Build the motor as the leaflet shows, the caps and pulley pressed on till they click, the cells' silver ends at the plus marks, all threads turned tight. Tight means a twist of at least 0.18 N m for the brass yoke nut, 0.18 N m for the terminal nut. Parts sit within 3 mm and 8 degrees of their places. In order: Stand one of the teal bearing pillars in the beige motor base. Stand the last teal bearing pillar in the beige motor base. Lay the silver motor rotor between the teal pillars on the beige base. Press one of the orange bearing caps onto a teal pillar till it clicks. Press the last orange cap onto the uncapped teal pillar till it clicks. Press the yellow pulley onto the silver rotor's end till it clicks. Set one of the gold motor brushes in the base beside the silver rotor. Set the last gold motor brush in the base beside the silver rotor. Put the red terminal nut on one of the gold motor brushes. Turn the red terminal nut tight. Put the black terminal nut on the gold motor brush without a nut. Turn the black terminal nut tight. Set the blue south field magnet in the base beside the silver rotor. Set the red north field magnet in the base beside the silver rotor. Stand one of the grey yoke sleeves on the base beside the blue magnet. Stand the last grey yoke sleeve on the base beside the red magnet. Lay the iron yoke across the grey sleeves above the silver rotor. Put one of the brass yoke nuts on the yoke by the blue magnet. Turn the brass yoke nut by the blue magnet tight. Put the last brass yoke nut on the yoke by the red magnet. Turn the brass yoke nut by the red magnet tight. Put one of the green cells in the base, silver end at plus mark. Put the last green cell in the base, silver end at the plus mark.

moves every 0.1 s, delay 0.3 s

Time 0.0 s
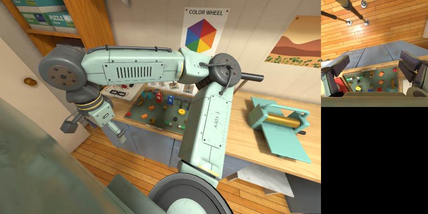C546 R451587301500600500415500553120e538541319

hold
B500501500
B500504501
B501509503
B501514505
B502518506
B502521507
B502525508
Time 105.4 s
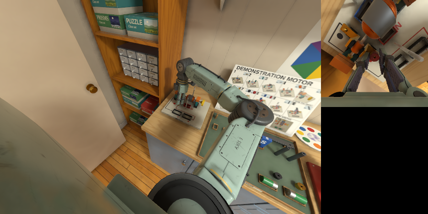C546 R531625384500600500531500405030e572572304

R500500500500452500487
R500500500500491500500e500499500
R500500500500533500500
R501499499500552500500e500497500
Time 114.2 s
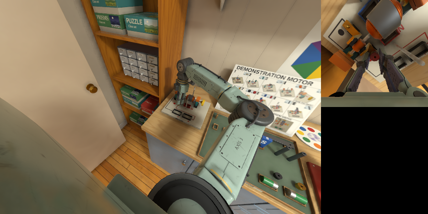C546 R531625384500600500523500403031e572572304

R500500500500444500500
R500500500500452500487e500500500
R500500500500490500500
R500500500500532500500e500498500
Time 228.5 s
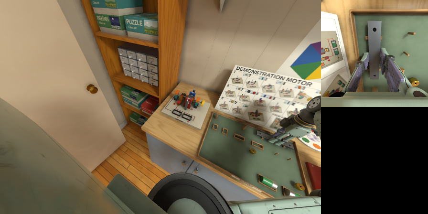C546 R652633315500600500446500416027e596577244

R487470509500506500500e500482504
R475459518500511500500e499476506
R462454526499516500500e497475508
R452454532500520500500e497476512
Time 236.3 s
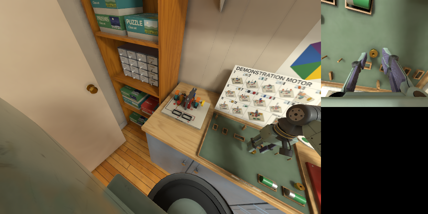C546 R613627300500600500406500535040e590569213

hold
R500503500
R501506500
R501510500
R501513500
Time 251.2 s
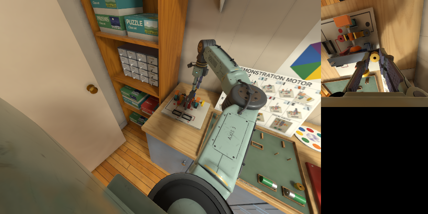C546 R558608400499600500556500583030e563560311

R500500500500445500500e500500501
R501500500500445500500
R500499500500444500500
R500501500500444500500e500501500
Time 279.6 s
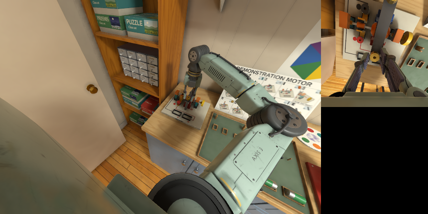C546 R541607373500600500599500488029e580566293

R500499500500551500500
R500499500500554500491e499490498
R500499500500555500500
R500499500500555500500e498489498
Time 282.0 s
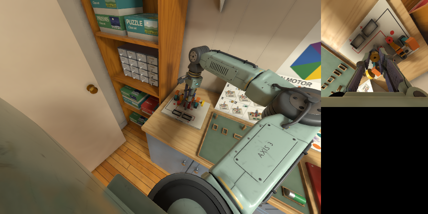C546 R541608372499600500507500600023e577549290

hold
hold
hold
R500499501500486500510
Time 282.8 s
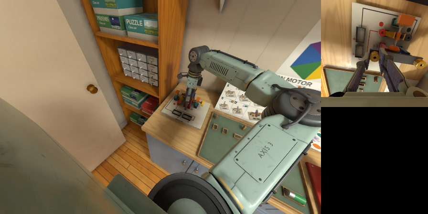C546 R541607373499600500527500596026e578551290

R500500500500445500500
R500500500500445500500e501508502
R500501500500445500500
R500500500500446500500e501508502
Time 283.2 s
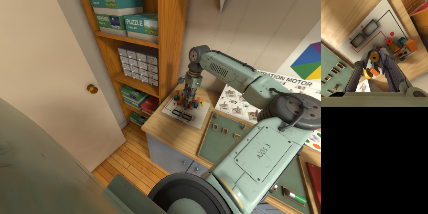C546 R541607373499600500453500588030e579556291

R500500500500445499500
R500500500500445500500e500508503
R500500500500445500500
R500500500500446500500e500506502
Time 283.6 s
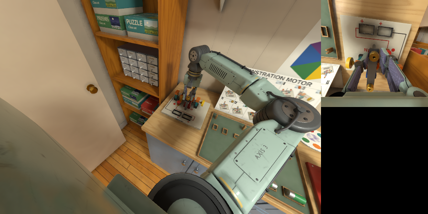C546 R541607373500600500401500514030e579560292

R500500500500444500500
R500500500500445500500e500506502
R500501500500446500500
R500500500500445500500e500504501
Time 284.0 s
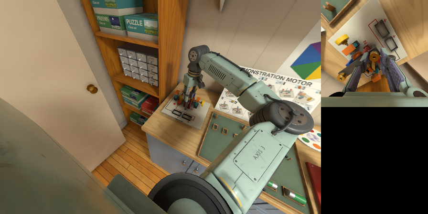C546 R541607373500600499417500445030e579563293

R500500500500444500500e500491497
R500500500500445500500e500489497
R500499500501445500500
R500500500501445500500e501505500
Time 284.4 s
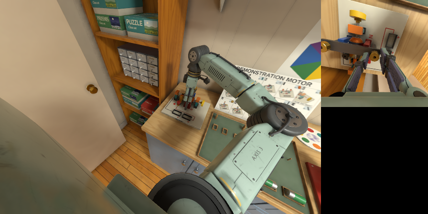C546 R541607373500600499485499401030e579563293

R500501500500445500500
R500500500500445500500e500506502
R500500500500447500500e500496499
R500500500500454500500e500489497
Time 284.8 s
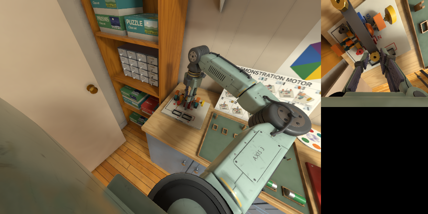C546 R541607373500600501563500422030e580564293

R500499500500468500487
R500500500500494500500
R500501500500521500500e500495498
R500500500500540500500
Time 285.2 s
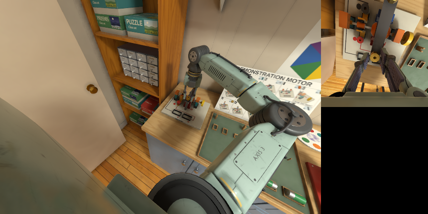C546 R541607373500600500599500483030e580563293

R500500500500551500500e499492499
R500500500500554500491
R500500500500555500500e498490499
R500500500500556500500
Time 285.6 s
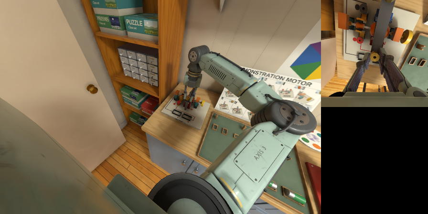C546 R541607373500600500586500449024e580560292

R500500500500555500500e498491499
R500500500500556500500
R500500500500555500500e498491499
R500500500500555500500e497488499
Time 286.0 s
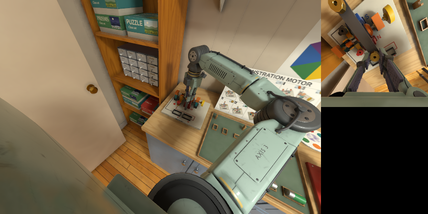C546 R541607373500600500521500402023e579557291

R499500500500555500500
R499500500500556500500e497489498
R499500500500555500500
R499500500500555500500e496487498
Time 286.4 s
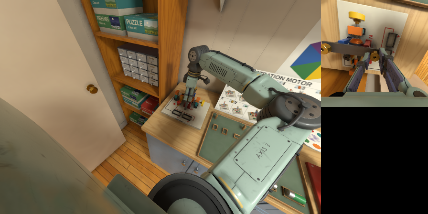C546 R541607373500600500442500419023e578553291

R499500500500555500500e499497500
R499500500500556500500
R499500500500555500500
R499500500500555500500e501502500
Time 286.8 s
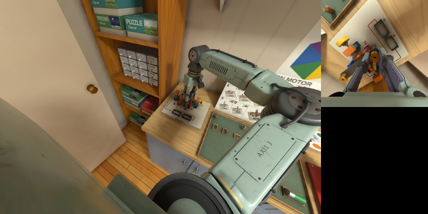C546 R541607373500600500400500498023e577549290

R499500500500555500500
R498500501500554500500
R499500501500555500500e501504501
R499500501500556500500
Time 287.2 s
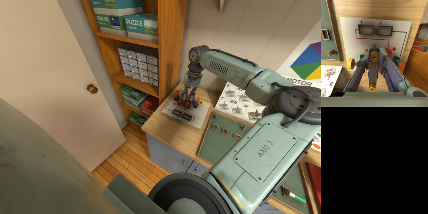C546 R541607373500600500425500566023e577549290

R499500501500554500500
R499499501500545500500e501504500
R499499501500533500510
R499499501500506500507
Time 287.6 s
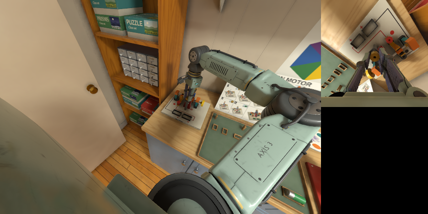C546 R541608373500600500507500600023e577549290

R500500501500480500500
R500501500500460500500
R500500500500449500500e503511501
R500500500500445500500
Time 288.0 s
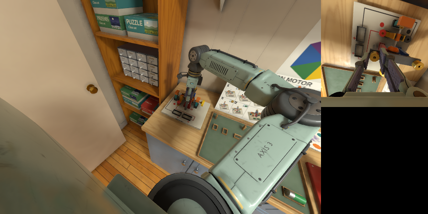C546 R541607373500600500526500596030e578551290

R500500500500445500500e501509503
R500501500500444500500
R500500500500445500500e501508502
R500500500500445500500
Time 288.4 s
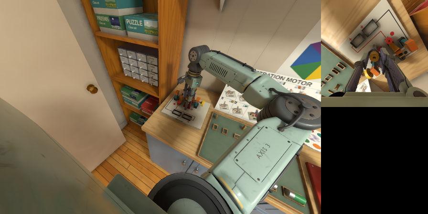C546 R541607373500600500444500583030e579556291

R500500500500445500500e501507501
R500500500500445500500
R501500500500445500500e500506502
R500500500500445500500
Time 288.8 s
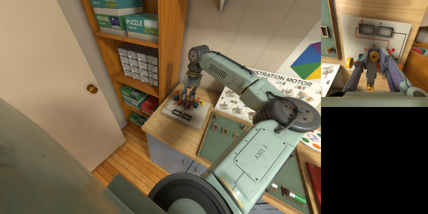C546 R541607373499600499403500524030e579560292

R500499500500446500500e500506502
R500500500500445500500
R500501500500446500500e500506502
R500501500500444500500e500500500
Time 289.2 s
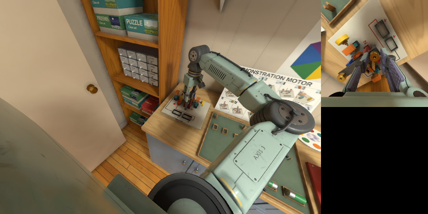C546 R541607373500600500417499444030e579563293

R500500500501445500500e500490497
R500499500501446500500
R500499500500446500500e500500500
R500501500500444500500
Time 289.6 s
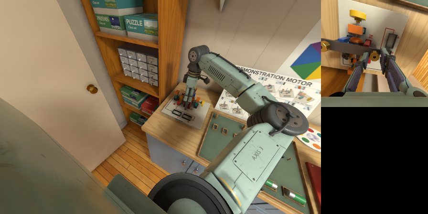C546 R541607373500600499485499401030e579563293

R500500500500444500500e501505500
R500500500500445500500
R500500500500446500500e500493498
R500501500500454500500e500490497
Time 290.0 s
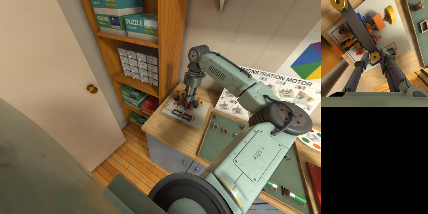C546 R541607373500600500570500428030e580564293

R500499500500464500500
R500500500500480500500
hold
hold
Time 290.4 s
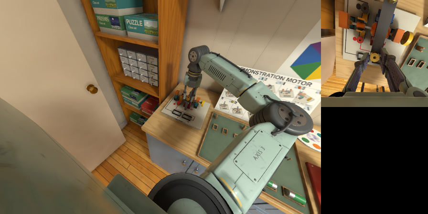C546 R541607373500600500599500489030e580563293

R500500500500500500500
R500500500
R500500500500502500487
R500500500500514500500e500496499
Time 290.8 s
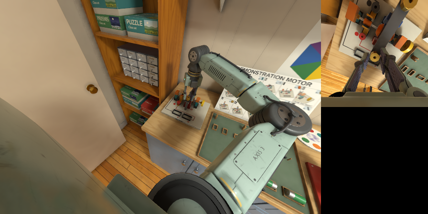C546 R541607373500600500600500495030e580563293

R500500500500528500500
R500500500500541500500e500493497
R499500500500550500500
R500500500500555500500e499493499
R500500500500555500491e499490498
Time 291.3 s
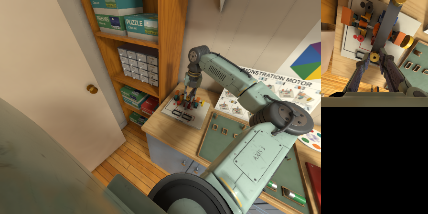C546 R541607373500600500591500458024e580562292

R500500500500555500500
R500500500500556500500e498491499
R500500500500556500500
R500500500500556500500e498489498
